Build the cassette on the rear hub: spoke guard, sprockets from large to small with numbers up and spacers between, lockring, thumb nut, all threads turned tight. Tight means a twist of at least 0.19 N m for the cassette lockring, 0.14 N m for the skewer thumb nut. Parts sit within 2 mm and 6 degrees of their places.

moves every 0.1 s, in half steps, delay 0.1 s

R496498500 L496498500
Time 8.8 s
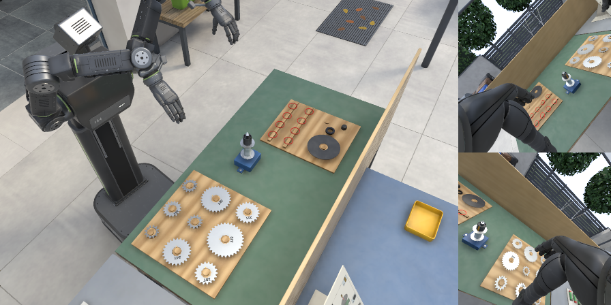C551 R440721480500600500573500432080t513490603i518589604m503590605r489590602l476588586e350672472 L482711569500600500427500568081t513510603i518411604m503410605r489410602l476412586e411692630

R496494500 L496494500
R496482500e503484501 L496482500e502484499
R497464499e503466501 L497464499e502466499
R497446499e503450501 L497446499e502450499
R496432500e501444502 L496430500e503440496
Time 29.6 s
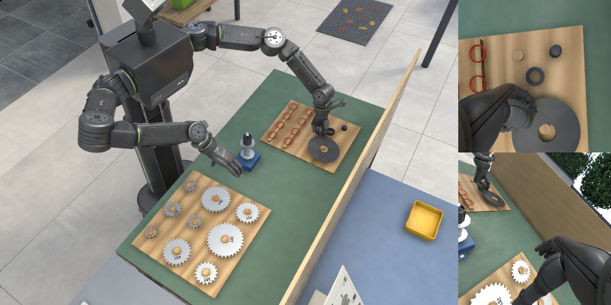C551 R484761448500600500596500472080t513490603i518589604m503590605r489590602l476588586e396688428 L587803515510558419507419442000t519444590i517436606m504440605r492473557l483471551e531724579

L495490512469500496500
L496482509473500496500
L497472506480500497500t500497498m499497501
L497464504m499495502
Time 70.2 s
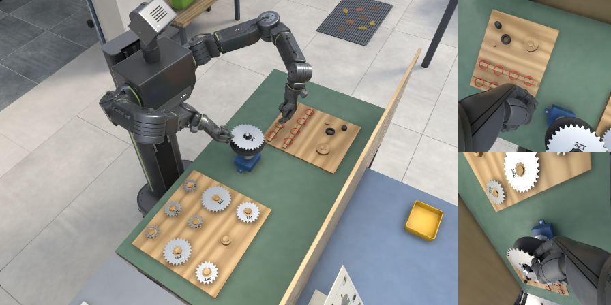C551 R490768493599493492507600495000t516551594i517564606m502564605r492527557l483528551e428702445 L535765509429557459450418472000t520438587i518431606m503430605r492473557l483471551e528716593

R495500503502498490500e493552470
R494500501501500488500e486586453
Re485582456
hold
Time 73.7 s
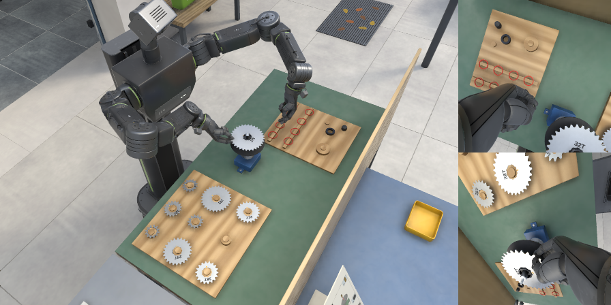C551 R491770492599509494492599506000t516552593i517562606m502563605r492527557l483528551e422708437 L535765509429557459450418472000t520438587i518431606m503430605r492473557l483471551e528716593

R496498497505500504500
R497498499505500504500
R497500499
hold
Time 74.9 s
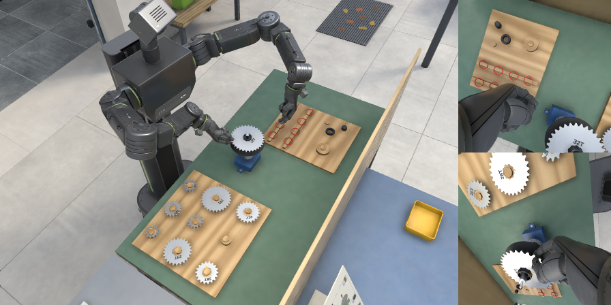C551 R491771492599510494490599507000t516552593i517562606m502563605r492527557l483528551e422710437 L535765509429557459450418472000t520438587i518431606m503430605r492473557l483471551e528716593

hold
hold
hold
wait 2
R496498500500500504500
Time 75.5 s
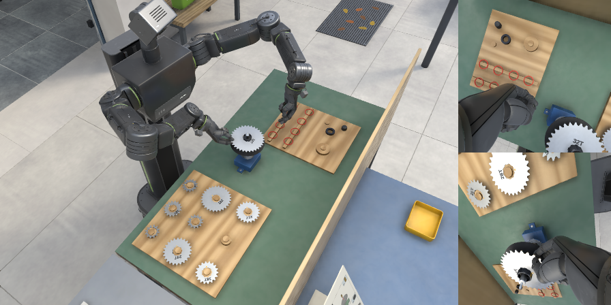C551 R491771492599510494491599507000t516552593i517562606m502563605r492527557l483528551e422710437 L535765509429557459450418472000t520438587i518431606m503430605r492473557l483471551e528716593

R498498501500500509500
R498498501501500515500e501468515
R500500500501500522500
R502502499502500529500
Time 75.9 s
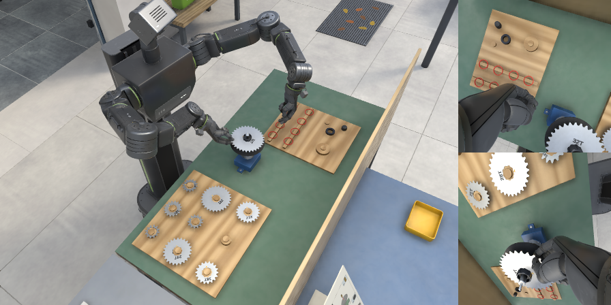C551 R491772492599515494485599507000t516552593i517562606m502563605r492527557l483528551e422706438 L535765509429557459450418472000t520438587i518431606m503430605r492473557l483471551e528716593

R504502500503500535500
R504500500503500535500
R504498500502500533500
R503498501502500526500
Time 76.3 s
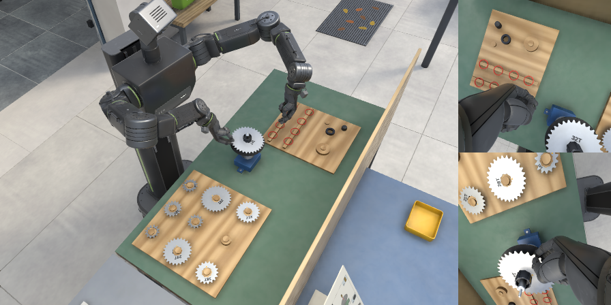C551 R492773492594533494468594508000t516553593i517561606m503562605r492527557l483528551e423700442 L535765509429557459450418472000t520438587i518431606m503430605r492473557l483471551e528716593

R503498501503500519500
R500498500502500512500
R498498501
hold
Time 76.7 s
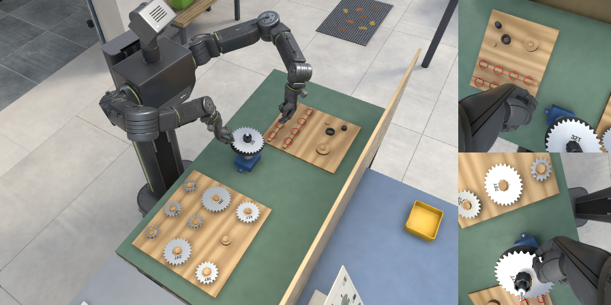C551 R493773492590543495458590509000t516553592i517561606m503562605r492527557l483528551e424698444 L535765509429557459450418472000t520438587i518431606m503430605r492473557l483471551e528716593

Rt501503498i500494499
Rt502502498i500493499
Ri500492499m500497499
Rt502499502i500507500m500507500
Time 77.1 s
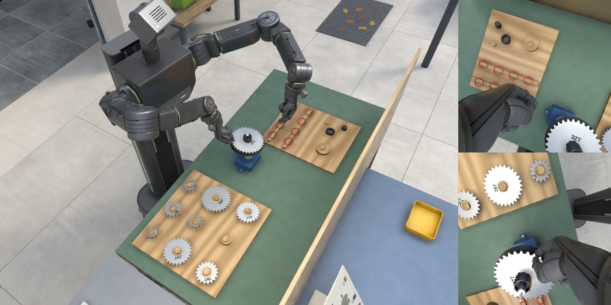C551 R493773492590544495457590509000t517553592i517560606m503562605r492527557l483528551e424698444 L535765509429557459450418472000t520438587i518431606m503430605r492473557l483471551e528716593

Rt504507496i499510500m500510500
Rt503507496m500510500
R497500499t501506496i499507499m500510499
Rt499503498i500501499m500510499
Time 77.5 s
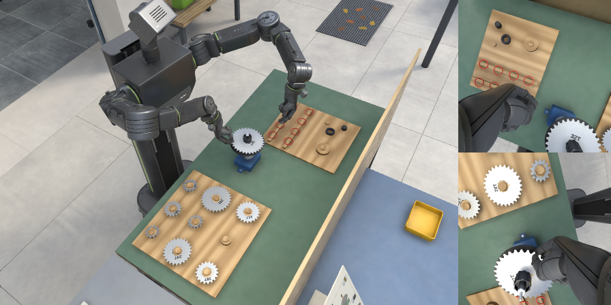C551 R493773492590544495457590509000t520558590i517569606m503570605r492527557l483528551e424698444 L535765509429557459450418472000t520438587i518431606m503430605r492473557l483471551e528716593

Ri501498500m499508500
Rt499500500i502493501m499504501
Ri502492501m499499502
Ri501492501m500495502
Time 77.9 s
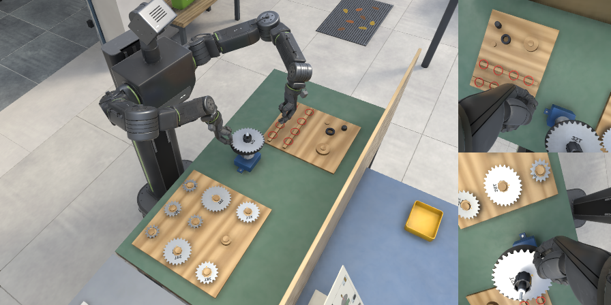C551 R493773492590544495457590509000t519560588i518568606m502574605r492527557l483528551e424698444 L535765509429557459450418472000t520438587i518431606m503430605r492473557l483471551e528716593

Ri499493500m500493501
Rt500503498i498496499
Ri497499499m500499501
Ri497502499
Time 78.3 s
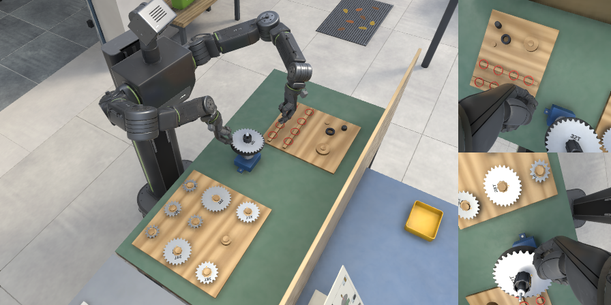C551 R493773492590544495457590509000t519560589i517566606m502567606r492527557l483528551e424698444 L535765509429557459450418472000t520438587i518431606m503430605r492473557l483471551e528716593

Ri497502498m500501500
Rt501501500i499502499
R496500500
R487500500i504499502
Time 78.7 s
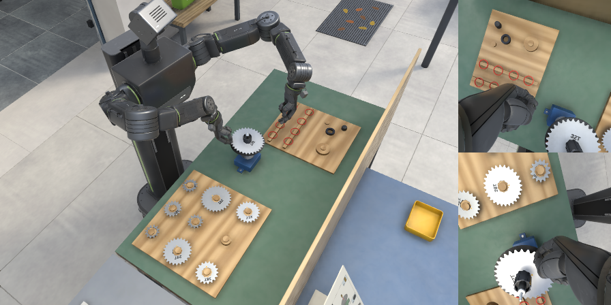C551 R493773492590544495457590509000t519561589i515569604m502568607r492527557l483528551e424698444 L535765509429557459450418472000t520438587i518431606m503430605r492473557l483471551e528716593

R476500502
R467498502i502498501
R459496504e484490495
R452490503e477484494
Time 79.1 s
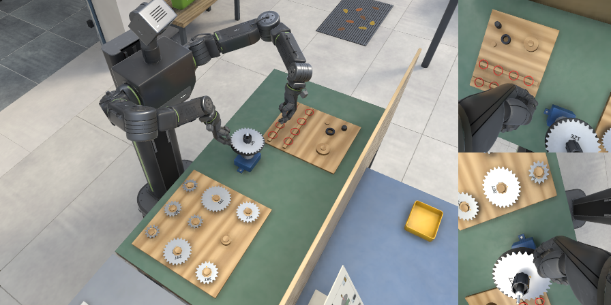C551 R490773492590544495457590509000t519561589i518568606m502568607r492527557l483528551e422697443 L535765509429557459450418472000t520438587i518431606m503430605r492473557l483471551e528716593

R445484502m500499500
R440478498498496501500m500497500
R440474489498490501500i500500499
R454476477496478505500
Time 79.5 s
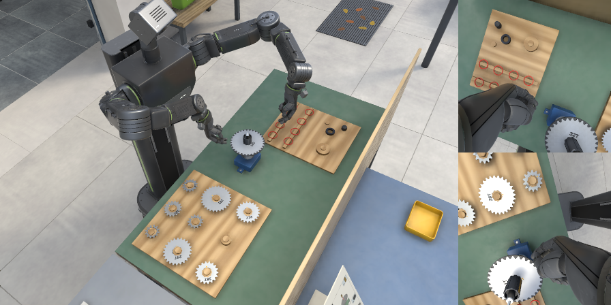C551 R481771492590544495457590508000t519561589i518568606m502567607r492527557l483528551e416694441 L535765509429557459450418472000t520438587i518431606m503430605r492473557l483471551e528716593

R470480466495466507500
R485486456495458507500i500501500
R496488450495452507500
R500488445493450508500
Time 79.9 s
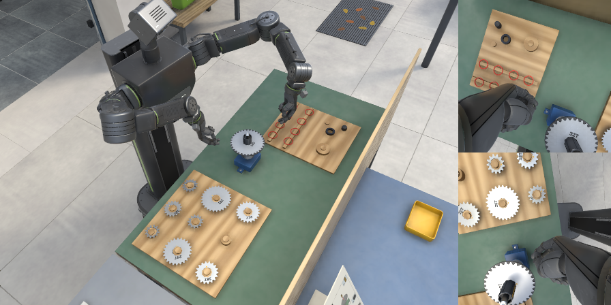C551 R477768487588547510453588498000t520561589i518568605m502566607r492527557l483528551e404694436 L535765509429557459450418472000t520438587i518431606m503430605r492473557l483471551e528716593

R502488444494450510500
R502488444494448510500e456524476
R502490444494450510500e464528479
R502490449493452508500
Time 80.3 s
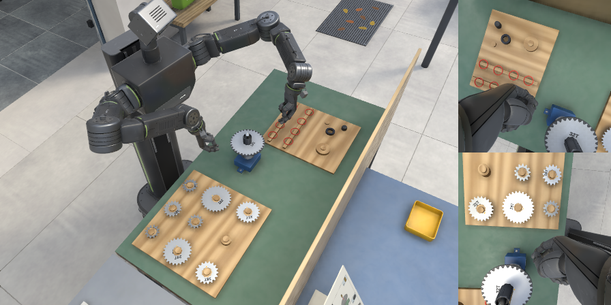C551 R477766478578553534451585480000t520561589i518569605m502566607r492527557l483528551e396698432 L535765509429557459450418472000t520438587i518431606m503430605r492473557l483471551e528716593

R502490453492456506500
R503492462494464506500
R501494472496472505500
R500496482
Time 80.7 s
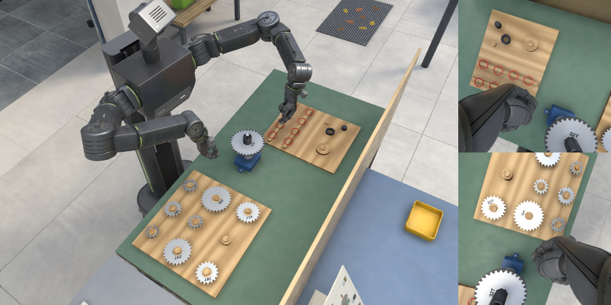C551 R477765472568557547453582468000t520561589i518569605m502566607r492527557l483528551e394702430 L535765509429557459450418472000t520438587i518431606m503430605r492473557l483471551e528716593

hold
hold
R498498501500498500500
hold
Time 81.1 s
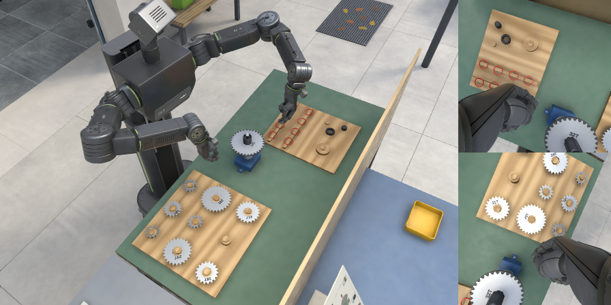C551 R478765471565557550454582465000t520561589i518569605m502566607r492527557l483528551e393703430 L535765509429557459450418472000t520438587i518431606m503430605r492473557l483471551e528716593

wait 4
Lt499501501i500499500
Lt497513510i500494500m501497500r500499500
Lt495536518i501487500m501490501l500499500
Lt494555517i502485500m502484501r500497498l500498499
